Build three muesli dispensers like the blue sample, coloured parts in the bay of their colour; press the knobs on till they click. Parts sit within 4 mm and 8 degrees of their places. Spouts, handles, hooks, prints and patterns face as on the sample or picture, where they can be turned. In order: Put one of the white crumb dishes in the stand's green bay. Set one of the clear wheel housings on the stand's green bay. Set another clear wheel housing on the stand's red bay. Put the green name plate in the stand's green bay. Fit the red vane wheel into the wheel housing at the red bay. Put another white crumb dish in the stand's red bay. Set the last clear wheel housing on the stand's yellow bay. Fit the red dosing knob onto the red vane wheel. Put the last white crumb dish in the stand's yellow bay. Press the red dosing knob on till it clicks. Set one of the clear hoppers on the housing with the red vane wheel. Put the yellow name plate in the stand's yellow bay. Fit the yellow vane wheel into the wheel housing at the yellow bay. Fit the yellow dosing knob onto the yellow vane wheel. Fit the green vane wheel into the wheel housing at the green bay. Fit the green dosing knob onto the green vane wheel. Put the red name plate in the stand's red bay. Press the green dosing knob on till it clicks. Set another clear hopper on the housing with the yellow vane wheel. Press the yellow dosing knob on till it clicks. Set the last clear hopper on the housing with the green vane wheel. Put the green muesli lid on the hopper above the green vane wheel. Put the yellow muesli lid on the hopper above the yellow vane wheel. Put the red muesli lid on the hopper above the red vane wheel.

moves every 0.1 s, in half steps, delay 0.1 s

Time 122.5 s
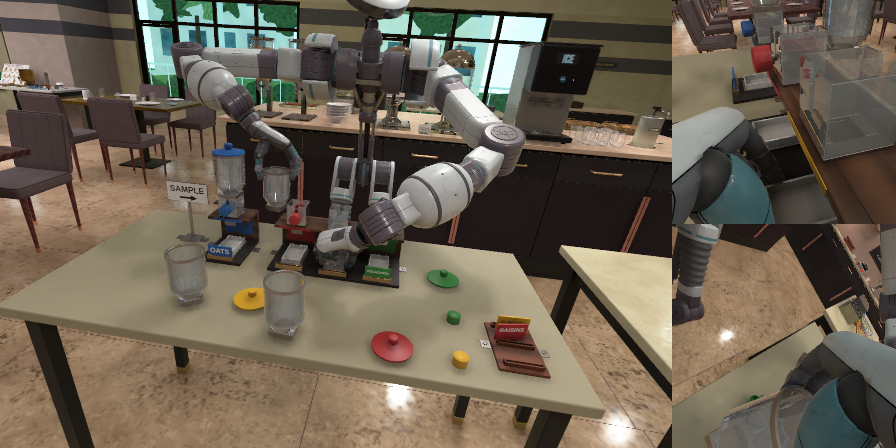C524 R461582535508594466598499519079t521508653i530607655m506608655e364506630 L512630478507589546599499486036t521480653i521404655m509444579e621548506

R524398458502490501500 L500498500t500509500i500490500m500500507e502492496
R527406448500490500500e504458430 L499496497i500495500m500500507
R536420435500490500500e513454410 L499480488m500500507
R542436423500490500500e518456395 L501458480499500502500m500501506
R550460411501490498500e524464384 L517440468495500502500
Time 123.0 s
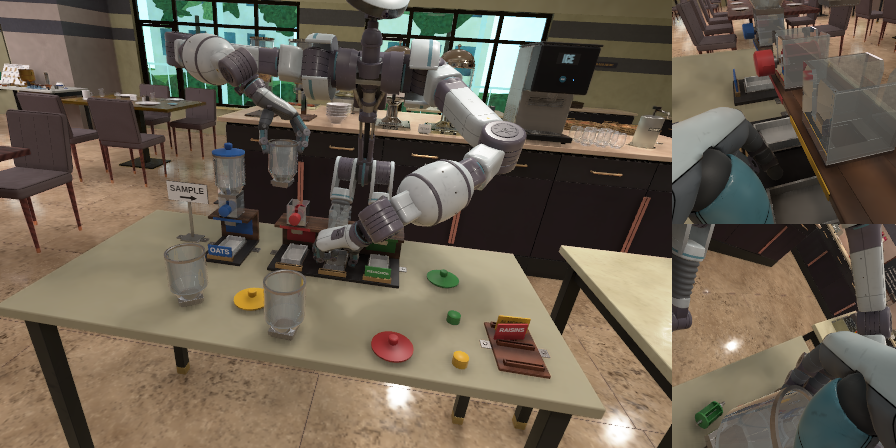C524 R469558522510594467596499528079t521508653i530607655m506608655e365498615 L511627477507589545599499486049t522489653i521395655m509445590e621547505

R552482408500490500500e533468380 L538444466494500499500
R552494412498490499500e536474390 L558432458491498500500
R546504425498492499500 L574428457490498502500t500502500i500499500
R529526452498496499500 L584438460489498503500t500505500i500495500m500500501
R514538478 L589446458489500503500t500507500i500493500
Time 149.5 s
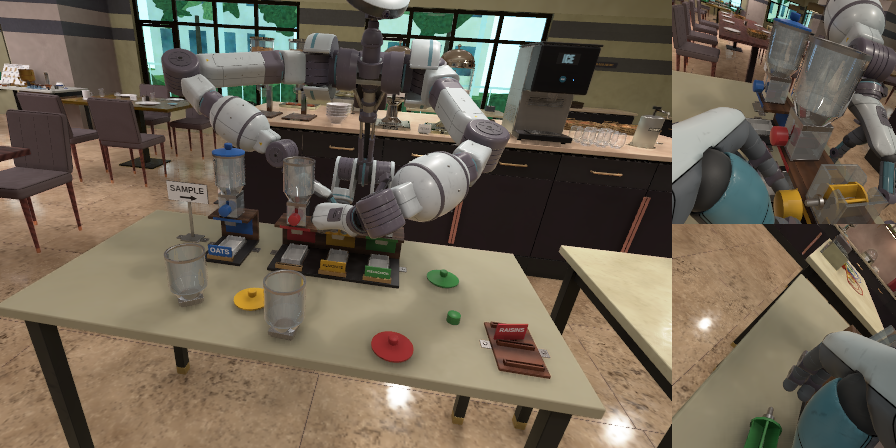C524 R495622525501598479599497487103t521496653i529620654m506619654e377515577 L510602473512566574598503482013t522465653i523420654m509445579e607546501

R499538497t500505500i500493500m500494500 L495508518515512497500
R501528498500500500500t500508500i500491500m500491500 L500502518510508498500
R500516500t500510500i500490500m500490500 L504498513
Rt500511500m500490500 L505496507
Rt500504500i501494500m500495500 L507496508490494502500
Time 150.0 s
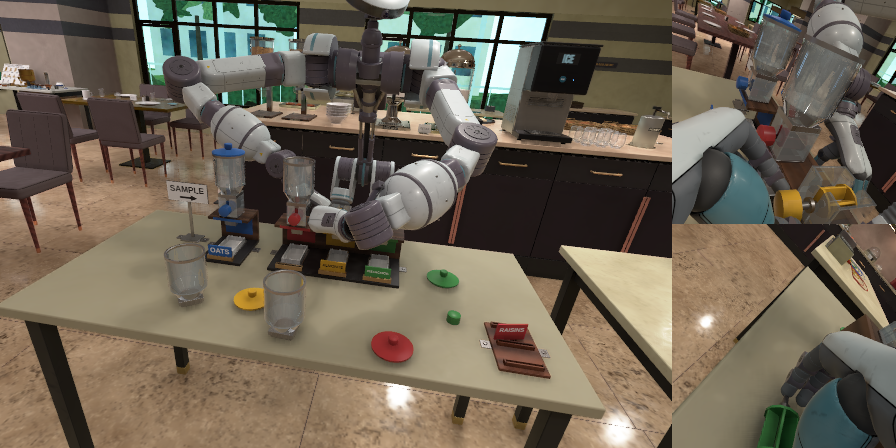C524 R495630524500598479599497488082t521506653i529609654m506608654e378521575 L509603477518559579597503475013t522465653i523420654m509445579e600549501

R500500500t500499500i500498500m500501500 L507496513480484503500
Rt501505500i500494500m500501500 L510492516478480504500
Rt501514500i500490500m500497500 L509494518480484503500
Rt501519499i500488500m500494499 L505498512487490503500e546490506
Rt501518500
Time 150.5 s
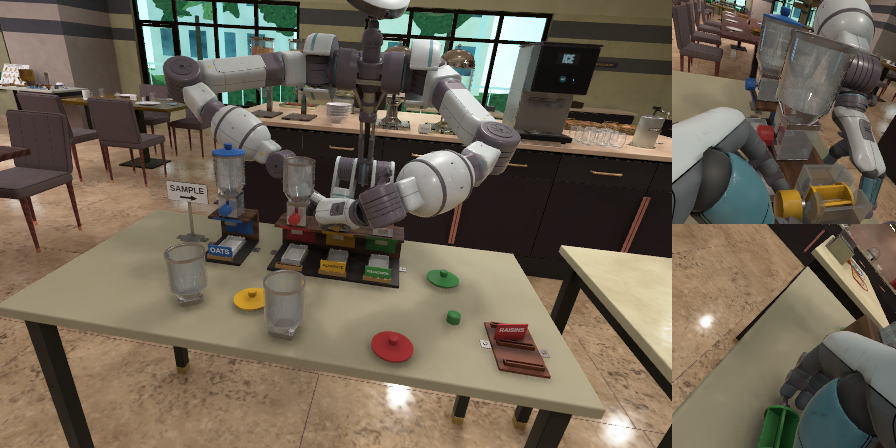C524 R495630524500598479599497488077t521508653i530607654m506604654e378521575 L511602480509570571599502486013t521465653i523420654m509445579e615547504

Rt502519499i499484499m500495499
Ri499483499 L498500499
Ri499482499m500498500
Lt501489497i501511497
Lt500497499i500503499
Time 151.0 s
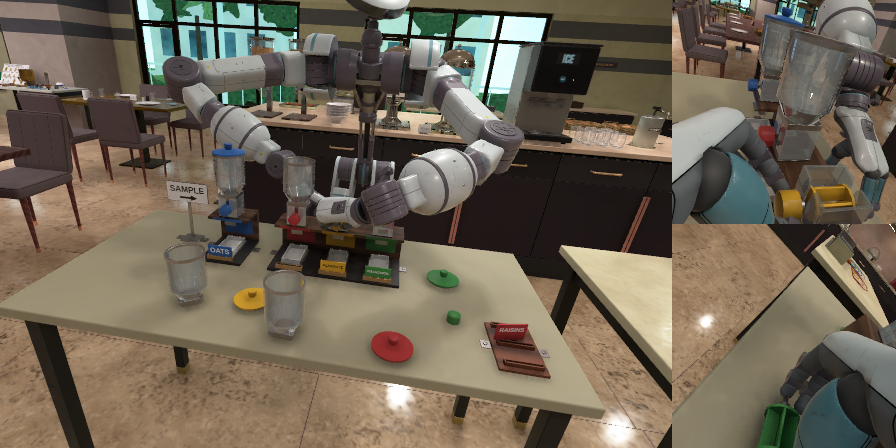C524 R495630524500598479599497488073t521510653i530608654m506598653e378521575 L511602480507571570599503487013t522465653i523420654m509445579e618546504

R500494500 Lt500501500i500499500
R500474500
R504452500503504499500 Lt500501500i500499500
R521434499505514498500e495482504
R538424500509524496500 Lt500503500i499497500
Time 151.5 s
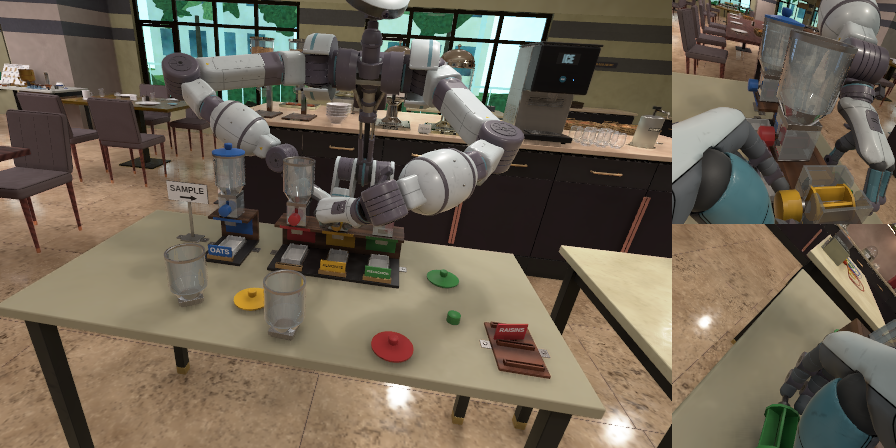C524 R496623524500598480599497485073t521510653i530608654m506598653e377518576 L511602480507571570599503487016t521467653i523418655m509445579e618546504

R556418500514536491500 Lt500507500i499493500m500501505
R567416501518546491500 L500496496t500510500i499490500m500500507
R576418501520552492500 L498480481i499492500m500500507
R577422499519552494500e537524442 L503468463495500502500m499500507
R576426497518552496500e547516425 L527470451481500506500m499501506
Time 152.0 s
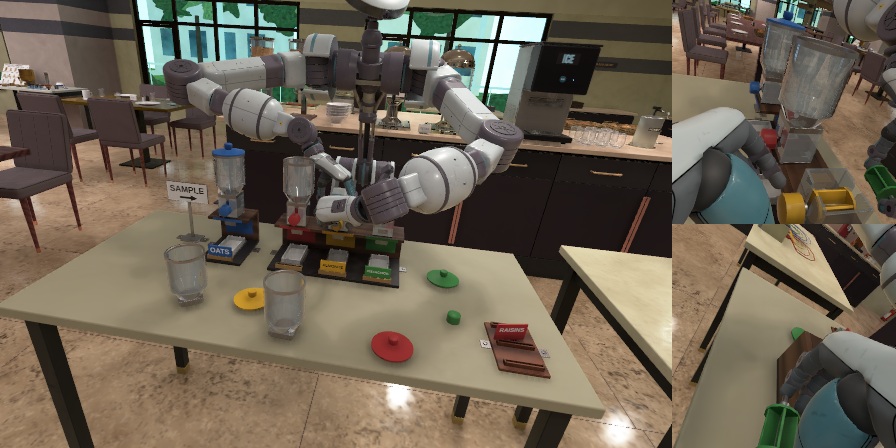C524 R512602525501600494586496450073t521510653i530608654m506598653e380522572 L510599478507571570599503487031t521477653i522407655m509445586e617546503

R575428494517554498500e560510414 L556482448468502510500m500500505
R573434488516554499500e571506406 L582498450457502514500
R570438478512554502500e583500401 L595510455449504516500m500500502
R563450465510556503500e592498401 L602522460446504517500
R557456451506556505500 L601522462444504516500
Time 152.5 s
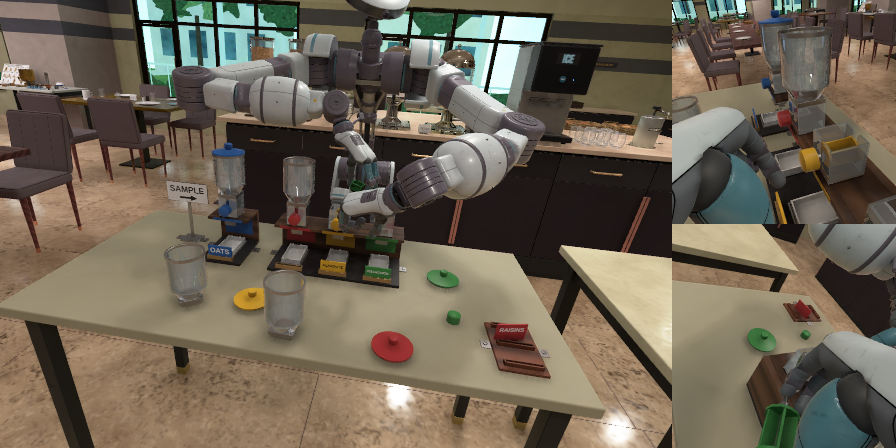C524 R530585522503600508553505415073t521510653i530608654m506598653e396525550 L528599464500591542598508483032t521478653i522407655m509446593e631540506

R546468434501556507500 L601526462444504516500e609496559
R539478421496554507500 L600528464444504516500e604498565
R530490407492554507500 L600526464445504514500e597502570
R523498399489554508500 L600528464445504514500e590508574
R516506403490550506500 L600530464443504514500e586510578
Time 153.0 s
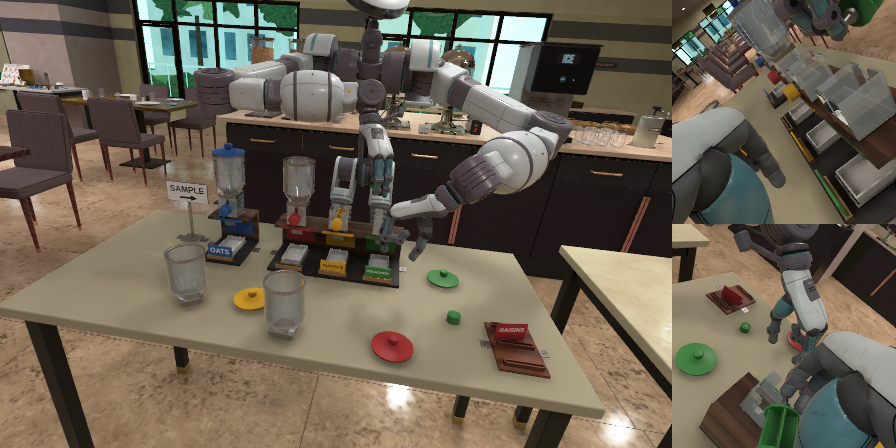C524 R540578503502600505506505400073t521510653i530608654m506598653e419523530 L553606452487599494596511474032t521478653i522407655m508446593e659539522

R513512414490542506500 L601532462443504514500e578512581
R510524438491530504500t503518499 L599532461443504511500e567514580
R506532463494518503500 L594536461445504510500e556518574
R500526482 L584540464448504509500e542526567
R497510494497502501500 L570542464455502508500e526532554
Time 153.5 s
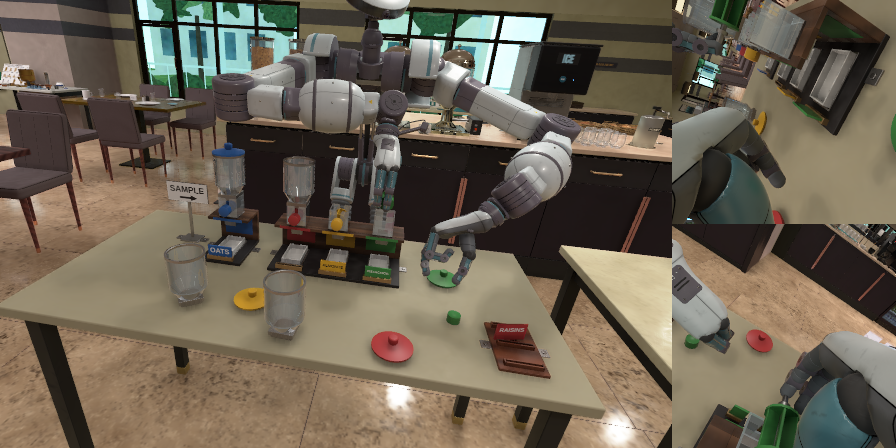C524 R543583486500600499477499403073t522510653i530608654m506598653e434526523 L578614440476582449594506466032t521478653i522407655m508446593e677542541

L543546468470500505500e505536530
L516550477486500502500e490534506
L500532487
hold
R500500500 L500500500500500500500
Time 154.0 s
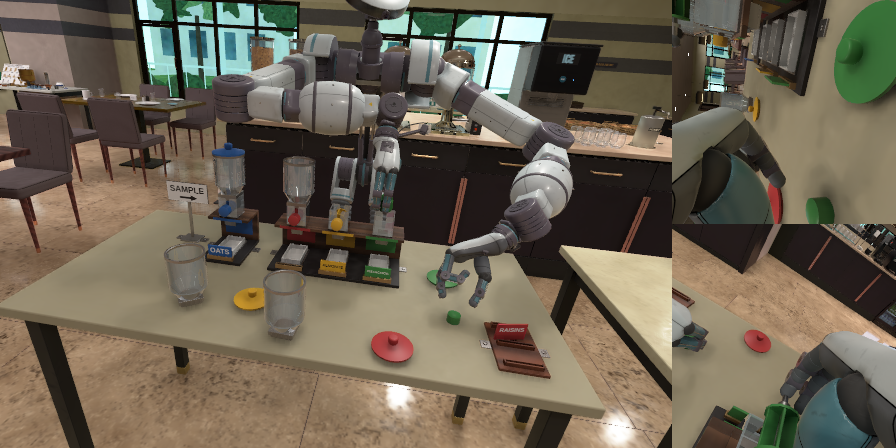C524 R543583486500600498477498403073t522510653i530608654m506598653e434527523 L586623433473571435593502464032t521478653i522407655m508446593e679550548

hold
L499500502
R500502500503500499500 L498504499
R502504501510502498500 L498516495
R502510501517504498500 L497530492
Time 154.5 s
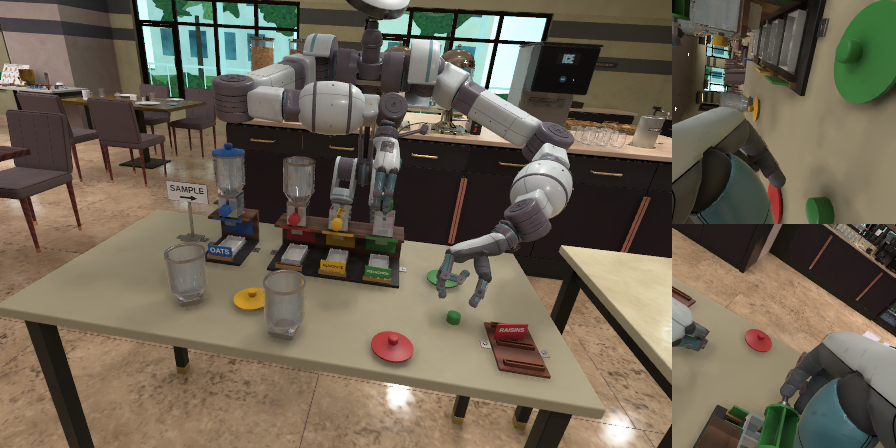C524 R543584486500600500477500403073t522510653i530608654m506598653e434527523 L586623433473571435593502464032t521478653i522407655m508446593e679550548

R502514496520502497500 L497540489
R501518494517500498500 L495542488t500498500i500502500
R497514492510500498500 L495536488t500495500i500505500
R498508495 L496528491t500491500i501509500
R499506502488500501500e500496500 L498512495t500489500i501510500
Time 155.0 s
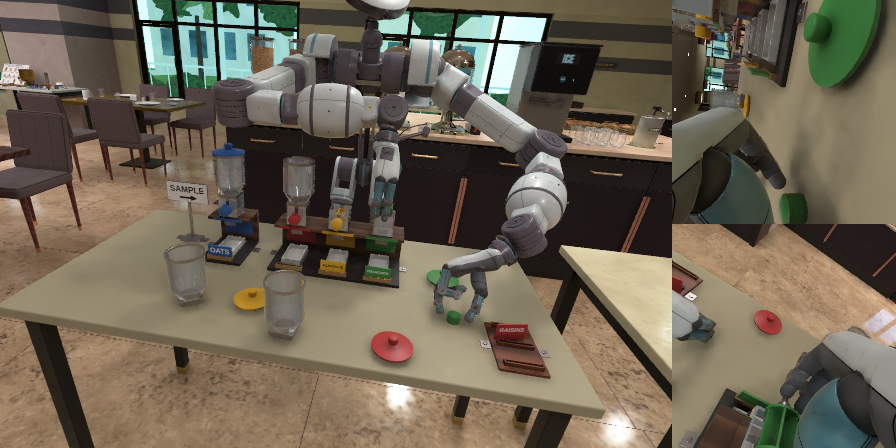C524 R543587485502599513475513404073t522510653i530608654m506598653e434530523 L584633430473571435593503464027t521475653i522410655m508446593e674557546

R502512510478500504500 Lt500490500i501511500
R503520511478500504500 Lt501490500i501505500
R503526508483500502500 Lt500502500i500501500
R500530504 Lt501496498i501507498m500500498
R499532502e501512503 Lt501489497i502514496m500501496
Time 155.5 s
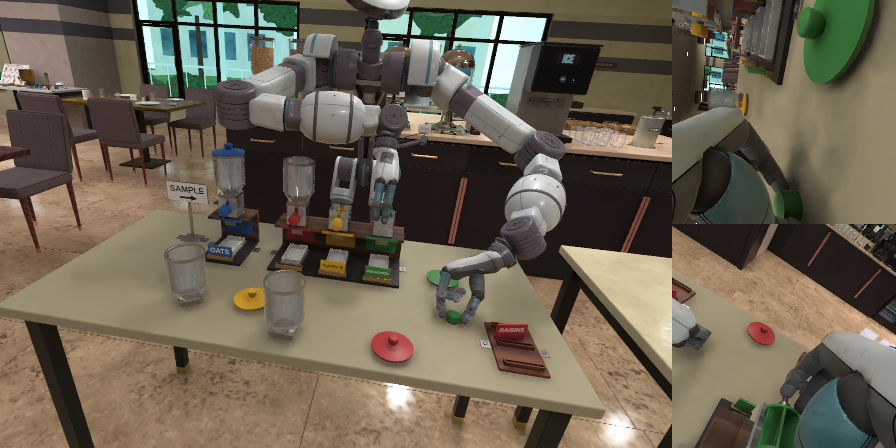C524 R543592486500600498475498403073t522510653i530608654m506598653e435531523 L584633430473571435593503464015t521467653i523418655m508446593e673558546

R500530500e501510503 Lt501484496i502516495
R500526500e501510503 L500500500m500500496
R499522502 Lt502483496i503516496m500500496
R500516500 Li502515496m500500496
Lm500500496
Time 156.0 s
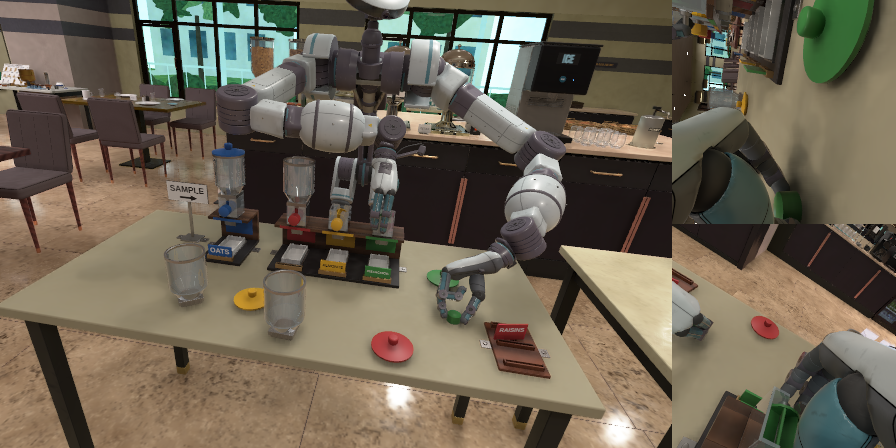C524 R543599487500600498475497403073t522510653i530608654m506598653e435535524 L584634430473571435593503464012t521466653i524421654m509446587e673558546

R500502500 Lm500500496
hold
Lm500500496
Rt501513500i499488500
Rt500504500i500496500
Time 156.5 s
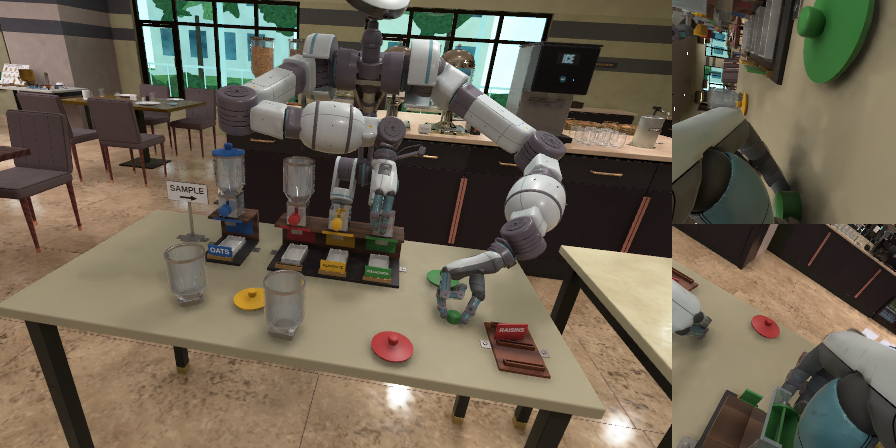C524 R543599487500600498475498403073t522510653i530608654m506598653e435535524 L584634430473571435593502464012t521465653i523420654m509446581e673558546

Rt500499500i500501500 Lm500498499
Rm500501500
Rt500499500m500502500 L500494500
Ri500501500 L500474500e510480498
Rt500497500i500503500m500504500 L496452503503500499500e514466494
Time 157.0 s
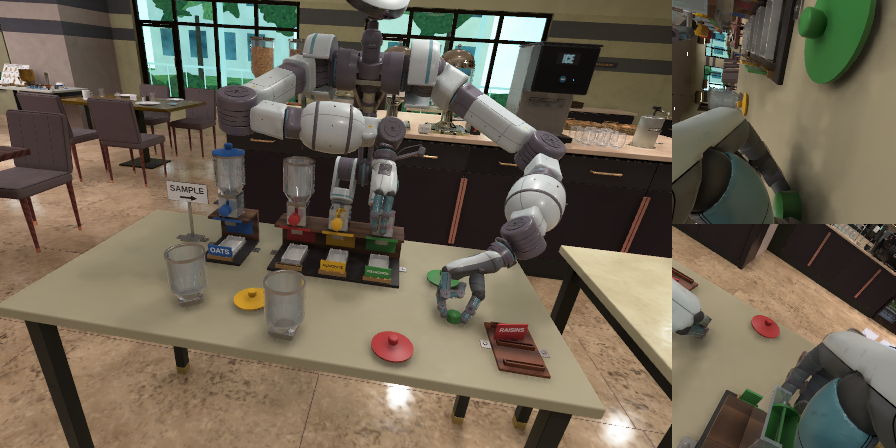C524 R543599487500600498475498403077t522508653i530610654m506599653e435535524 L584633430473571435593503464013t521465653i523420654m509444579e673557546

Rt500493500i500507500m500510501 L482438509517498498500e510454480
Rt500491500i500508500m500515501 L466436518534498495500e497450462
R498498499t500491500i500508500m500515501 L451444524547498493500e480452447
R498494499t500495500i500504500 L445452528553498489500
R498478499i500501500 L441462531558496487500
